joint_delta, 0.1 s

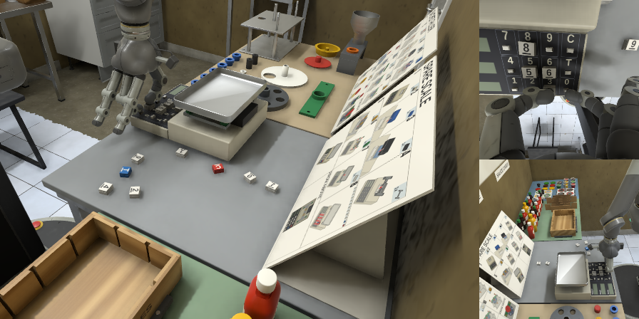R joints -74 27 -22 126 7 36 117, 308 335 45, 1 -3 -100, 5 -100 3, 17, tips 0 -20 153, 30 122 160, 0 20 160, -30 122 159. Torso joints 768. Camera 847 -178 470, -35 69 -63, 86 50 7

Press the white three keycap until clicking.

R499506495500492507501510t500492509i500503497m500502500r500504496 T499
